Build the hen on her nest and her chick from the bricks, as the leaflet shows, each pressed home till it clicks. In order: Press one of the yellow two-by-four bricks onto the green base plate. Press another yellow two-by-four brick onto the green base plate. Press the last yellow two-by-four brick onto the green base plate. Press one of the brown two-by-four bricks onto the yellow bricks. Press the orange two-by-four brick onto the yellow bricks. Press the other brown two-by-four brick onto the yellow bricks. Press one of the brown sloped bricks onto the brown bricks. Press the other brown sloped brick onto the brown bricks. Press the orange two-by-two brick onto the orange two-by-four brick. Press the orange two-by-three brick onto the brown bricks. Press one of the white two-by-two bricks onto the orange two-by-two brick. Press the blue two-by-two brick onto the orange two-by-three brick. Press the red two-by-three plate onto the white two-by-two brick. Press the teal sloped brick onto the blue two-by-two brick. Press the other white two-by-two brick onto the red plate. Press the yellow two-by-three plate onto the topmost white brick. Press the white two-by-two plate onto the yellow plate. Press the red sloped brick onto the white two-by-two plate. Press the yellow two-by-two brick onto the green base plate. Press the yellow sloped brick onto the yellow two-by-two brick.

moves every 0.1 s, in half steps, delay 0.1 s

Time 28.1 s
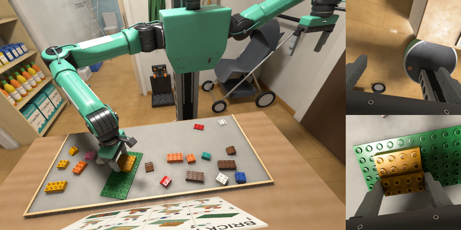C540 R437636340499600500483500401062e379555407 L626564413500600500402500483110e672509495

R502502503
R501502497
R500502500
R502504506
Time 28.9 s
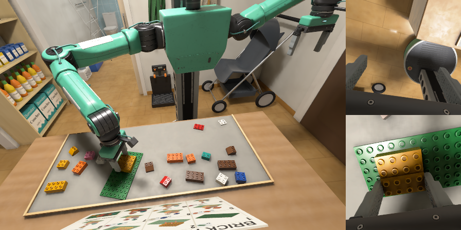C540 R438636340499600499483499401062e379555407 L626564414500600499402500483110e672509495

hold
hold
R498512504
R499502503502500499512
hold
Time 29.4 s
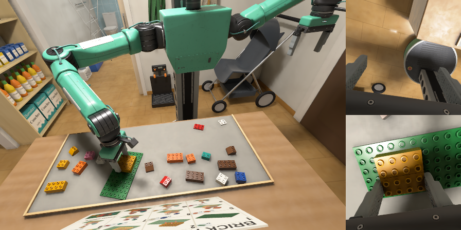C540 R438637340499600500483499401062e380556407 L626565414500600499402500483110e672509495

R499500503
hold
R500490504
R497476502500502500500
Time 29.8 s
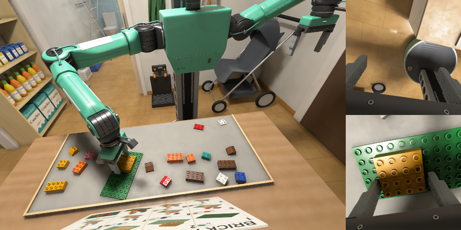C540 R438637340500600500483500401074e379556407 L626564413500600500402500483110e672509495

R488460496500508500508
R460458485499526498500
R428466472499546498500
R402476465500562500500
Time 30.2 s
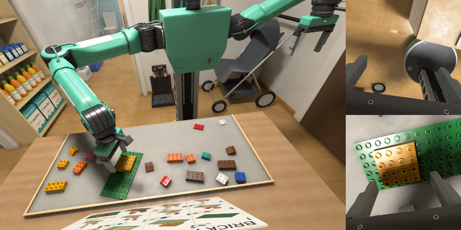C540 R434631339500600500475500403082e378554409 L626564413500600500402500483110e672509495

R391482458500570500500e490494511
R387486456500574500500e495492508
R388490457500574500500e500496500
R391494458500572500500e505500492
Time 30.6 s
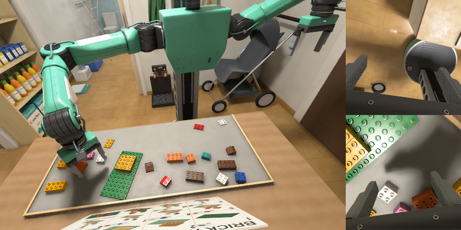C540 R415627331500600500437500422082e375553413 L626564413500600500402500483110e672509495

R397498461500568500500
R409502465498560501500
R422506471498550501500
R442512480499538503500
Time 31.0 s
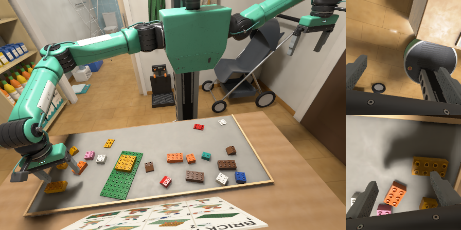C540 R392627322501600501407501464082e376554411 L626564413500600500402500483110e672509495

R461514487501526502500
R481510493500514500500
R494502499498504501500
hold
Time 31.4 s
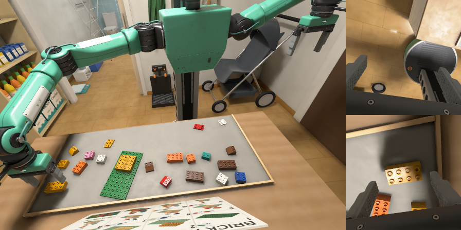C540 R381630318501600501401501490082e379555408 L626564413500600500402500483110e672509495

hold
hold
hold
R500510504
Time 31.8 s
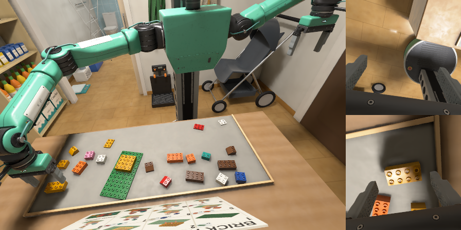C540 R381630318500600500401500489082e378555409 L626564413500600500402500483110e672509495

R499522506
R499534506
R501536502
R501528502
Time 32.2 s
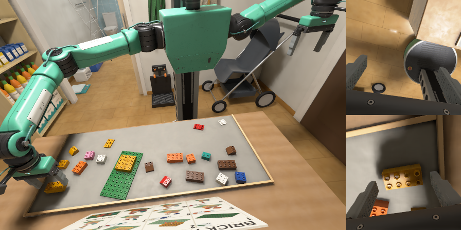C540 R381634318500600500401500489082e379556408 L626564413500600500402500483110e672509495

R501514502500498500468
R502504503
hold
hold
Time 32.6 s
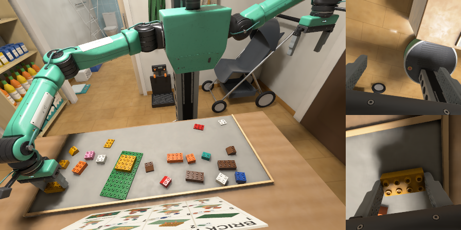C540 R381638318500600500401500488062e379558408 L626564413500600500402500483110e672509495

R501496502
R501478502
R508456502500502500500
R539450509500506500500
R575456514500510500500e494478506
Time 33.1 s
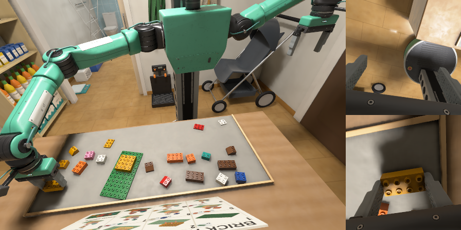C540 R381634318500600500401500489062e379557408 L626564413500600500402500483110e672509495

R604468519500514500500
R621474518502516499500
R626480520502516499500
R626486520501518497500
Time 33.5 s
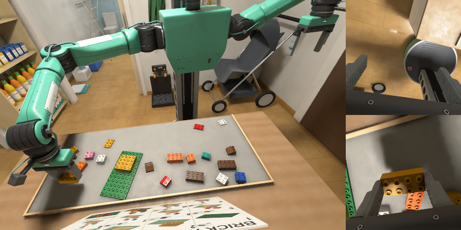C540 R401627321500600500400500498062e378553409 L626564413500600500402500483110e672509495

R620492521499516498500
R612496519500514500500e526494470
R596500517502514499500e526496467
R580506514502512499500e526500470
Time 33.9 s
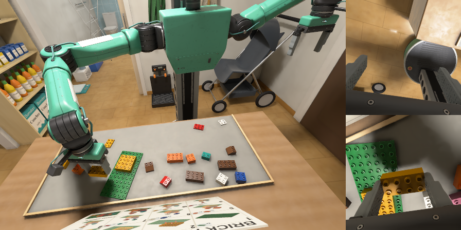C540 R426626325499600500401500510062e381553405 L626564413500600500402500483110e672509495

R554516511e519504478
R530520507500504500500
R512514504
hold
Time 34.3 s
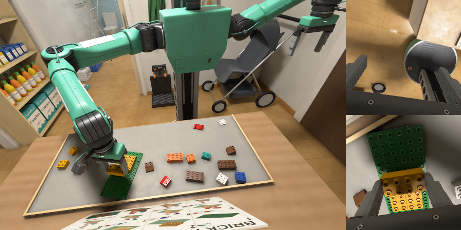C540 R438628327500600500401500516062e385553400 L626564413500600500402500483110e672509495

hold
hold
R502508499
R502520499
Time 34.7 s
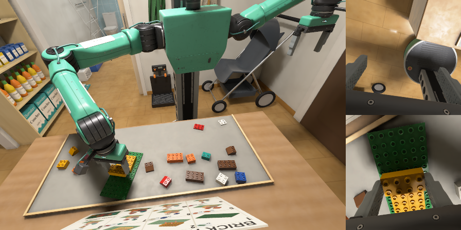C540 R439630327500600500401500517062e386553400 L626564413500600500402500483110e672509495

R500526500
R499524503
R500518504
R500510504
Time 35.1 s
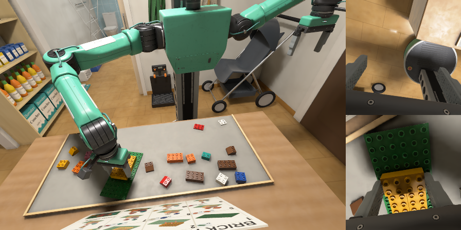C540 R439635327500600501401500517062e386555399 L626564413500600500402500483110e672509495

R496504505
R494502506
R498502504
R504500502
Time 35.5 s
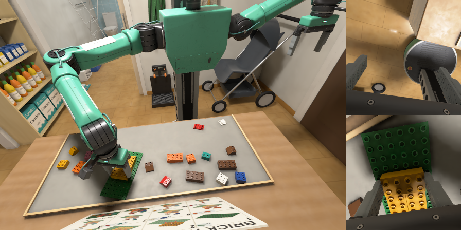C540 R439636327500600500401500517062e386556399 L626564413500600500402500483110e672509495

R499500503
R496502505
R495514503
R498526501
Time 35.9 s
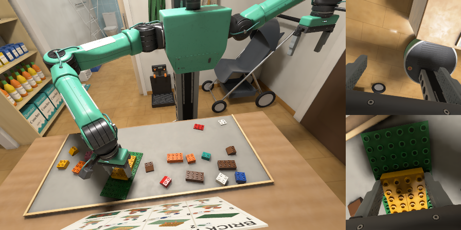C540 R439636328500600500401500517062e386556399 L626564413500600500402500483110e672509495

R498526501
R498524501
hold
hold
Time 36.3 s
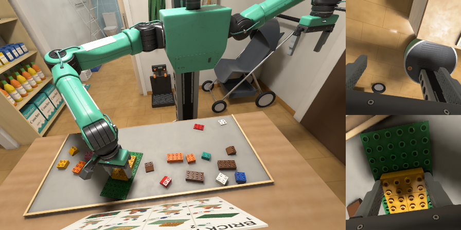C540 R439637328500600500401500517062e386556399 L626564414500600499402500483110e672509495

R498510501
R498502501500500500512
R499500503
hold
hold
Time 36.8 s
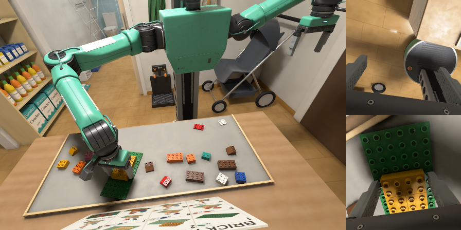C540 R439638327500600500401500517074e386556399 L626565413500600500402500483110e672509495

R499492503
R503476501500498500500
R512460500500494500476
R539460499500474500500
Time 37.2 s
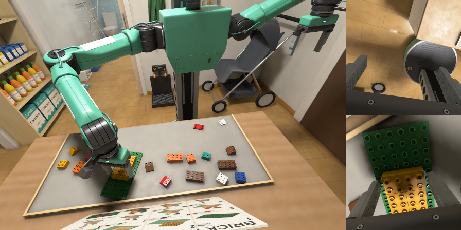C540 R440634327500600500401500516073e386556399 L626564413500600500402500483110e672509495

R573468499500452500500e534486464
R597476496500438500500e549488450
R608482495500430500500e560494445
R611488496500428500500e566500444
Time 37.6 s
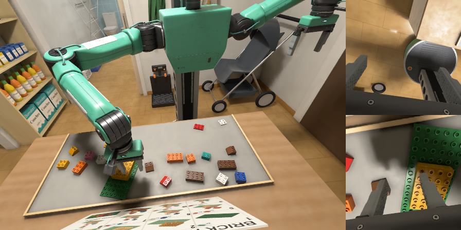C540 R453629327500600500401500486050e392553393 L626564413501600500402500483110e672509495

R612488493498426501500e573498444
R610490494498426501500e576500447
R611494496499428498500e581502451
R608498495499430498500
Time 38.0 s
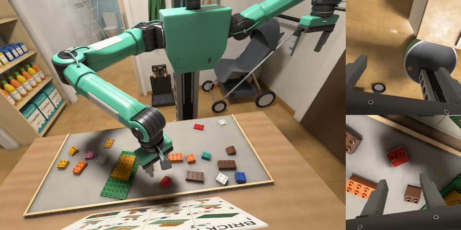C540 R479626325499600500427500432050e406552382 L626564413500600500402500483110e672509495

R601500495499434498500
R588502497500442500500
R572506497500450500500
R556512498499462498500
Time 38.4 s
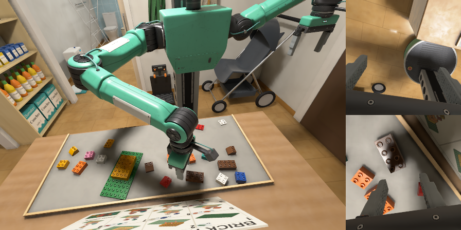C540 R500627323499600501465500406050e422553374 L626564413500600500402500483110e672509495

R539516499499474498500
R519510500500486500500
R506502501
hold
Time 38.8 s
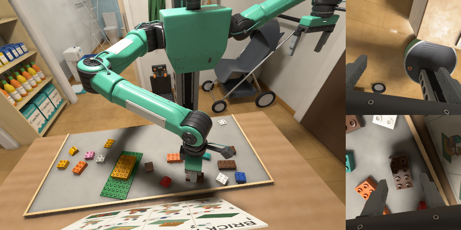C540 R507630323500600501481501402050e430555371 L626564413500600500402500483110e672509495

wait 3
R497498502
hold
R496498500
hold
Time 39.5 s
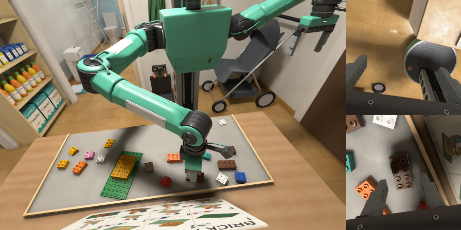C540 R507630323500600501481501402050e430555371 L626564413500600500402500483110e672509495

hold
hold
R502510506499496498500
R505522508499494498500
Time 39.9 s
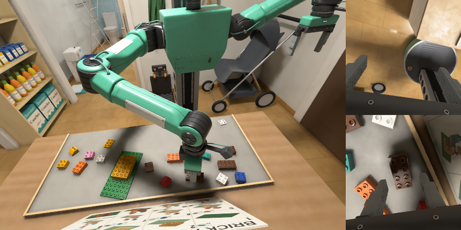C540 R507630323500600501481501402050e430555371 L626564413500600500402500483110e672509495

R504534507
R502536503
R498528501
R498516501498500501468
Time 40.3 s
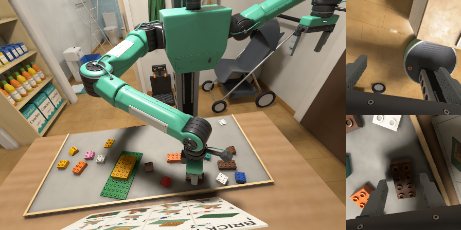C540 R508637324500600500484500401050e431559371 L626564413500600500402500483110e672509495

R497506502
R497500502500500500500
hold
R498494501
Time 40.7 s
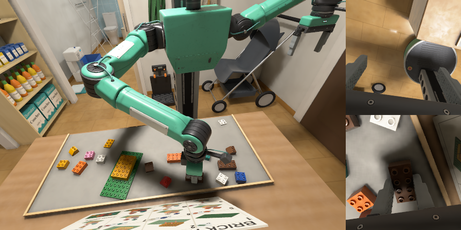C540 R508638324500600500484500401030e431560371 L626564413500600500402500483110e672509495

R498478501
R493458504
R464454514e468472509
R430460523
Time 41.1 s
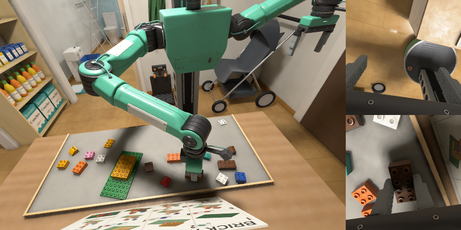C540 R507633324500600500484500401030e430558371 L626564413500600500402500483110e672509495

R401468530
R387474534
R382480534
R381486537
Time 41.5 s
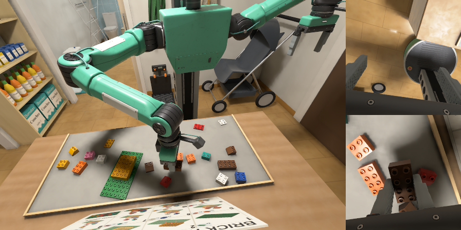C540 R486627330500600500484500401030e413553379 L626564413500600500402500483110e673509495

R381488537
R383490536e416492570
R387494534e427494568
R397498532501502502500e434496568
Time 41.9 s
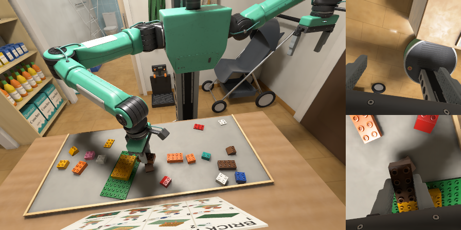C540 R461625338500600500484500401030e392552393 L626564413500600500402500483110e673509495

R411502528
R428504522
R452512514500500500500
R471518511
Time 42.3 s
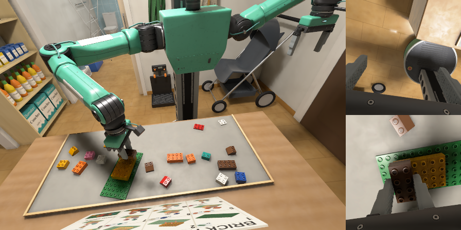C540 R444625343500600500483500401030e380552406 L626564413500600499402500483110e672509495

R487514506
hold
hold
hold
hold
